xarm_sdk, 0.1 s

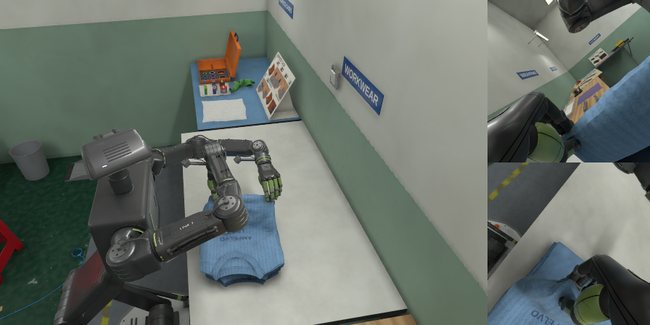R 316 112 198, 1 -54 -84, 7 84 -54, 6, tips 16 41 123, 21 63 125, 5 61 125, -12 58 121, -27 59 109. L 520 98 192, 5 -61 -79, -1 79 -61, 3, tips 16 -33 124, 21 -51 126, 4 -51 127, -12 -48 122, -28 -49 109. Base. Camera 280 -914 1173, 11 78 -61, 99 -16 -2
right.set_servo_cartesian([316.2, 112.5, 197.6, -147.4, 2.7, 177.1])
right.set_gripper_position(55)
right.move_thumb(16.4, 40.6, 123.1)
right.move_index(21.3, 63.1, 125.0)
right.move_middle(4.8, 60.6, 125.3)
right.move_ring(-12.5, 57.8, 121.1)
right.move_little(-27.2, 58.6, 109.4)
left.set_servo_cartesian([519.5, 98.1, 192.3, -142.6, 2.3, -177.8])
left.set_gripper_position(23)
left.move_thumb(15.8, -32.9, 124.2)
left.move_index(20.9, -50.5, 125.7)
left.move_middle(4.2, -50.6, 127.0)
left.move_ring(-12.2, -47.6, 122.0)
left.move_little(-28.0, -49.2, 109.5)
base.move(0.0, 0.0, 0.0)

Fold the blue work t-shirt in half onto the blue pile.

right.set_servo_cartesian([316.9, 104.9, 210.4, -148.2, 2.9, 177.0])
right.set_gripper_position(0)
right.move_thumb(20.1, 72.7, 105.8)
right.move_index(20.2, 44.0, 117.8)
right.move_middle(5.0, 49.9, 121.0)
right.move_ring(-12.4, 54.8, 119.5)
right.move_little(-27.0, 58.5, 109.4)
left.set_servo_cartesian([519.9, 89.9, 205.0, -143.6, 2.4, -177.8])
left.set_gripper_position(0)
left.move_thumb(20.4, -70.7, 106.1)
left.move_index(18.8, -27.9, 114.4)
left.move_middle(5.1, -36.2, 118.8)
left.move_ring(-12.1, -46.9, 121.7)
base.move(0.0, 0.2, 0.0)
